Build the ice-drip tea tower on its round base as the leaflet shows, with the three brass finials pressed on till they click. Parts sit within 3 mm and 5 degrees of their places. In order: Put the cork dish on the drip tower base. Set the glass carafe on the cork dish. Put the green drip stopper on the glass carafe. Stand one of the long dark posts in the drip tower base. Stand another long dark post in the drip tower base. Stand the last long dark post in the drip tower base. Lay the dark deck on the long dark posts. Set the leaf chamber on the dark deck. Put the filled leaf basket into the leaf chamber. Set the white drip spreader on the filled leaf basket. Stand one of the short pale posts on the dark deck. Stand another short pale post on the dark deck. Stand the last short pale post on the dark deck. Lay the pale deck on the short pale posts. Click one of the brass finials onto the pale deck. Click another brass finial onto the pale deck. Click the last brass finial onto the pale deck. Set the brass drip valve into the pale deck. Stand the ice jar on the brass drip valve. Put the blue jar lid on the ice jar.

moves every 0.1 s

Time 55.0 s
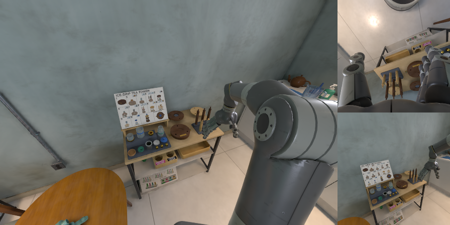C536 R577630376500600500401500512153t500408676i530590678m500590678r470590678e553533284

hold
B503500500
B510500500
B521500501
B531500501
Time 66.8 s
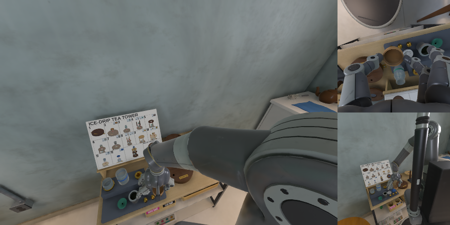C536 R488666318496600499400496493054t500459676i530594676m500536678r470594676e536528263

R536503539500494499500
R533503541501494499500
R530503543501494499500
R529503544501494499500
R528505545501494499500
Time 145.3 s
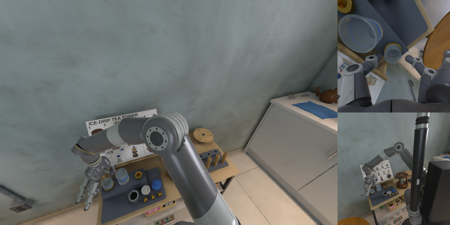C536 R413673328499600497456497410063t500456676i530625657m500542678r470625657e499557306

R500514499
R501509500
R500505500
R500502500
hold
hold
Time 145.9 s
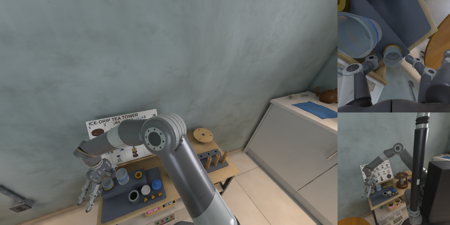C536 R413676328499600498456497410063t500456676i530625657m500542678r470625657e497559308

Rt500504500m500496500
Rt500505500m500495500
Rt500505500m500495500
Rt500505500m500495500
Rt500506500m500495500
Rm500495500
Rt500501500m500495500
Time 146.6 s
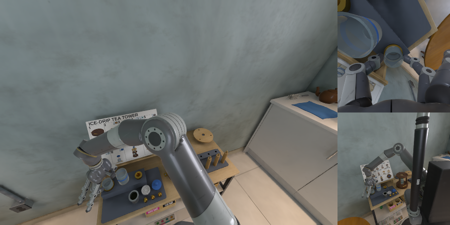C536 R413676328499600498456497410049t500462676i530625657m500535678r470625657e497559308

Rt500504499i500499501m500493499r500499501
Rt500509498i500494505m500487497r500495504
Rt500513496i500493506m500482494r500493506
R500498500i500492506r500493506
R500491500t500514497i500492506m500481495r500492506
R500482500i500492506r500492506
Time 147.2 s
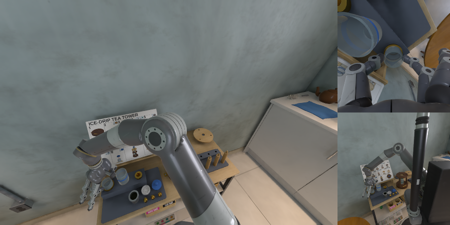C536 R413675328499600498456497410046t500464676i530616664m500533678r470617664e498558307

R501474500i500492505r500492506
R501469500t500513497i500492505r500492505
R500464500499503500500i500492505r500493504
R500458500499506500500i500492505
R502453501500507500500i500492504r500494503
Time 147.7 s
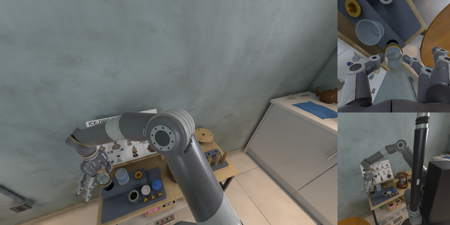C536 R413656328498600497452497412046t500464676i530603672m500534678r470605672e503551302

R506450501500508499500i500493504r500494503
R514451504500509499500i500494503r500494503
R523456507500509500500r500495502
R535465510500508500500r500495502
R544476513499508499500
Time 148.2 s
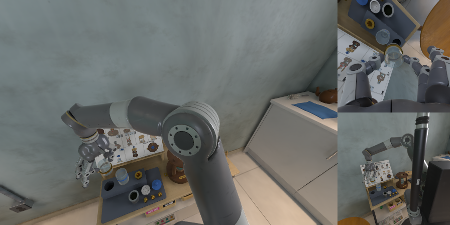C536 R423632331497600498439497421046t500464676i530595676m500534678r470596675e514541293

R548486515499509499500
R550493516500509499500
R551496515500508499500
R551497515499508499500
R551497516499508499500
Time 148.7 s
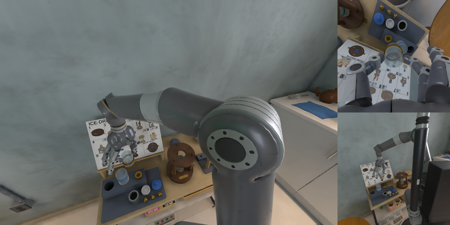C536 R451627339497600498427497432046t500464676i530595676m500534678r470595676e528533282

R551497516500509499500
R551497515500509499500
R551497515500508499500
R550497515500508499500
R550496515499509499500
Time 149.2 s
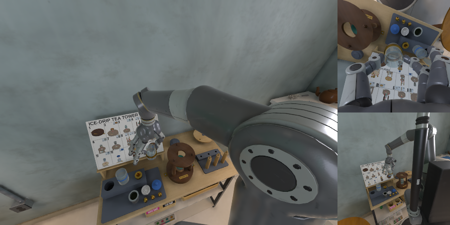C536 R479626348497600499417497445046t500464676i530595676m500534678r470595676e536529271

R551496515500509499500
R551497515500508500500
R550497515500508500500
R550498515500509499500
R546504514500508499500
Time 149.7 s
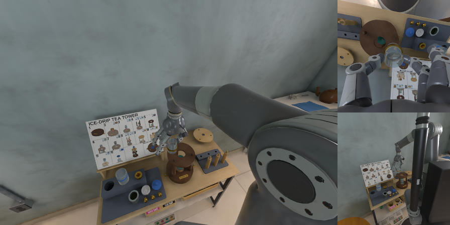C536 R508624356496600499409496460046t500464676i530595676m500534678r470595676e540528266

R538511512500507499500
R522515507500505499500
R508514502500503499500
R501509500
R500504500
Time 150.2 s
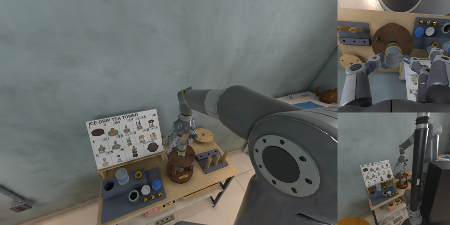C536 R519630359497600499406497467046t500464676i530595676m500534678r470595676e541529269

R500501500
R499500500
R499500500
hold
hold
hold
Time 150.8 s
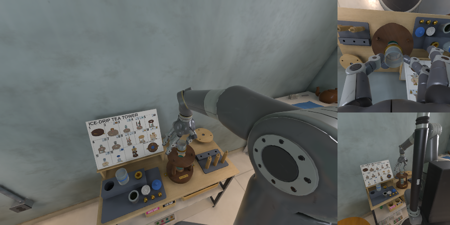C536 R519631359497600499406497467046t500464676i530595676m500534678r470595676e541529269

hold
R500504500
R500507500
R500507501
R500506500
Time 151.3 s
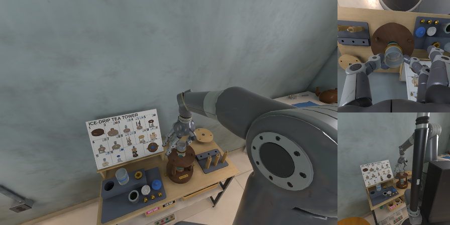C536 R519634360497600499406497467046t500464676i530595676m500534678r470595676e541529270

R501508499
R501510500
R500514500
R500517500
R500515500
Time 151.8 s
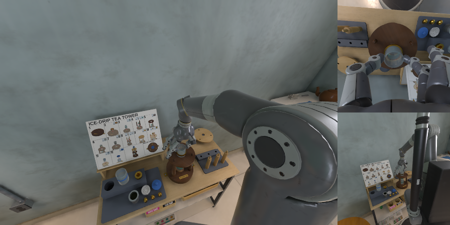C536 R519641359497600499406497467046t500464676i530595676m500534678r470595676e542529273

R500512500
R500508500
R500504500
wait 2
Rt500506499m500490498
Rt500499500m500499500
Rt500498500m500501500
Rt500497500m500503500
